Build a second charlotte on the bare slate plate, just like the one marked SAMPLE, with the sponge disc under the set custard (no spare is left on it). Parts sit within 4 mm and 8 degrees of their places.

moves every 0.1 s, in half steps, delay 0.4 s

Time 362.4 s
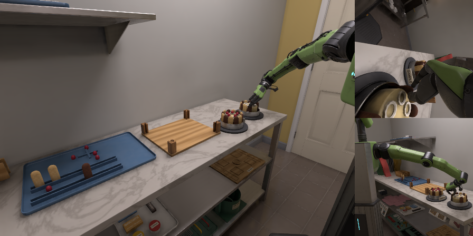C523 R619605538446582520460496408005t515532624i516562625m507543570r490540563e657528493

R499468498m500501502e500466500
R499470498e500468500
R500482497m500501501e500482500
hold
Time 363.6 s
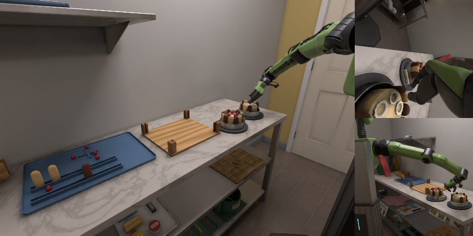C523 R619599538446582520460496408006t515532624i516561625m506544574r490540566e657521493

R496500498 B500500555
B500500545
B499500526
B500500510
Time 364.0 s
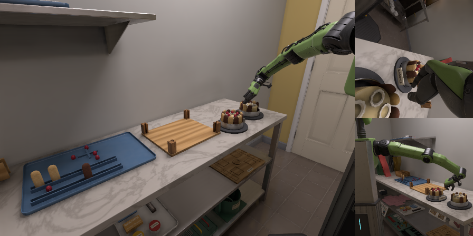C523 R605599535445582515468496405006t515532624i516561625m506544574r490540566e649521493

R507498502 B506500505
B514500508
R494500499 B522500510
B530500512
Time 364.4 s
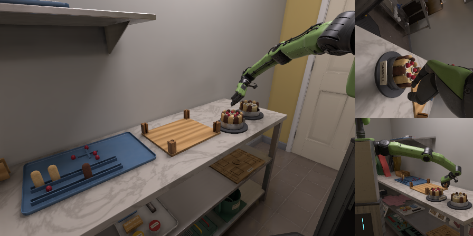C523 R585599528444582509479496402006t515532624i516561625m506544574r490540566e632521491

B538500516
B545500521
R498500497 B551500526
R495500497 B557500531
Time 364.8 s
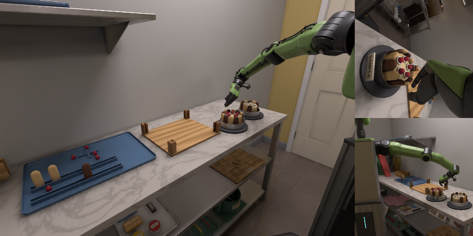C523 R571599524443582506484496401006t515532624i516561625m506544574r490540566e622521489

B561501536
B565501540
B568501543
B571501545
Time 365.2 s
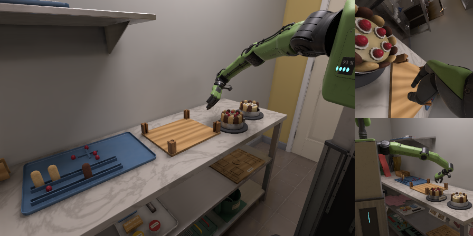C523 R539599512443582501492496400006t515532624i516561625m506544574r490540566e594521483

R498500497 B571502548
B572502549
B571502549
B569502548
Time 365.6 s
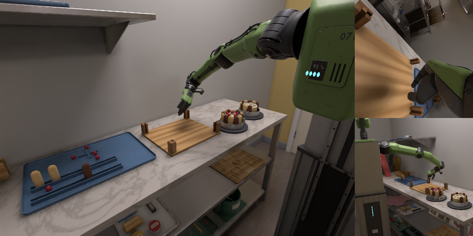C523 R494599491443582494505496400006t515532624i516561625m506544574r490540566e553521469

R503498500 B567502547
B563502543
B559502540
B554502537
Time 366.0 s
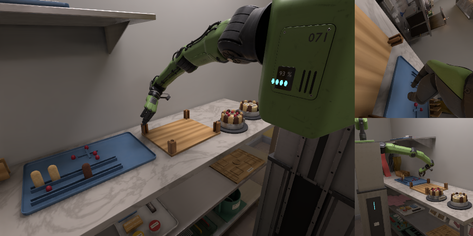C523 R447599461445582486519496402006t515532624i516561625m506544574r490540566e510521448

B548501533
B541501528
R504498502 B534501523
B526500518
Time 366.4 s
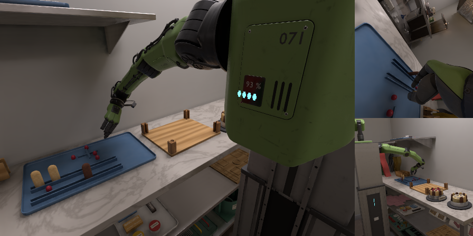C523 R411599429447582479531496405006t515532624i516561625m506544574r490540566e473521424

R504498505 B518500512
B510500508
hold
R504500502
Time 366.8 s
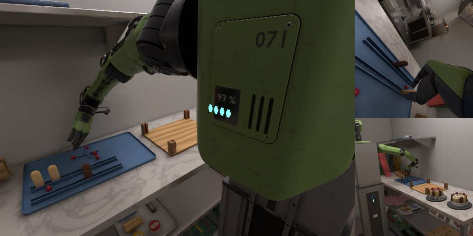C523 R390599407449582475539496408006t515532624i516561625m506544574r490540566e451521405

hold
hold
hold
R493490491500494500500t500496500i499504500
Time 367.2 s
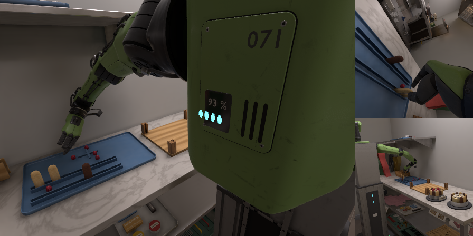C523 R386599403449582474540496408006t515532624i516561625m506544574r490540566e445521399

R484478480501488502500t500495500i499505500
R474466467503482500500
R466458461504478502500
R468458459504478502500
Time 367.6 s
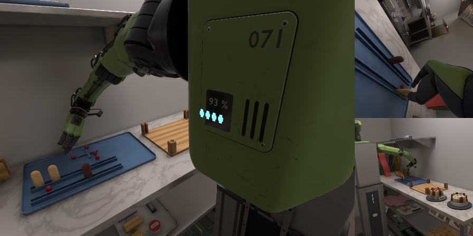C523 R386599403449582474540496409006t515532624i516561625m506544574r490540566e445521400

R474464464501480502500i500501500
R483474475501486502500
R489482486501492502500
hold
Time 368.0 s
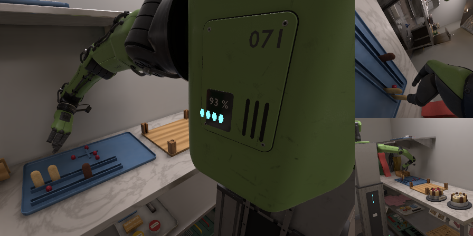C523 R380592395452582469553499415013t515527624i515566625m506544574r490540566e440516397

hold
hold
hold
R503500498
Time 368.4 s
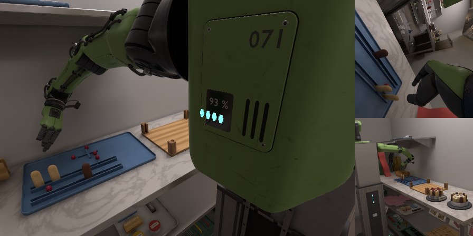C523 R377587391454582466560500420013t515527624i515566625m506544574r490540566e435512394

R505502496500498500500
hold
hold
hold
R500504500e500510500
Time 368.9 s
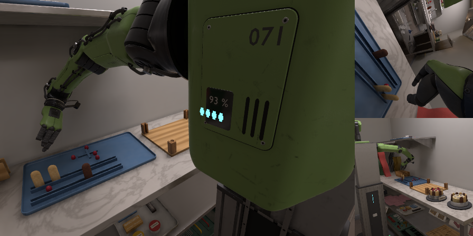C523 R377587391454582466560500420013t515527624i515566625m506544574r490540566e435512394

R500516500e500522500
R500532500e500536500
R497546500e501542502
R498554501e502548503
R500554500e502548503
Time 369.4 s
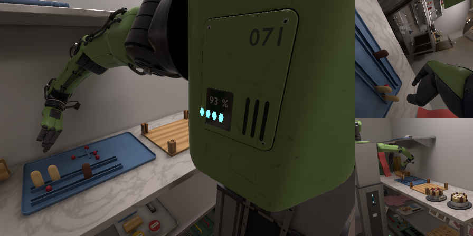C523 R378588390454582465561500421013t515527624i515566625m506544574r490540566e436512394

R500548500e501546502
R498544501e500546500
R498540501499500498500e500544500
R497530500e499540498
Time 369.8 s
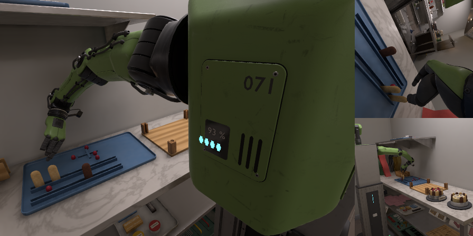C523 R378598390454582466561501420013t515527624i515566625m506544574r490540566e436521394

hold
hold
hold
hold
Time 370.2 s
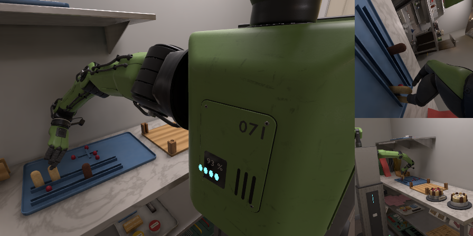C523 R378607390454582465560500420013t515527624i515566625m506544574r490540566e436531394

hold
Rt500504500i500497500
Rt500505500i500496500
Ri500496500
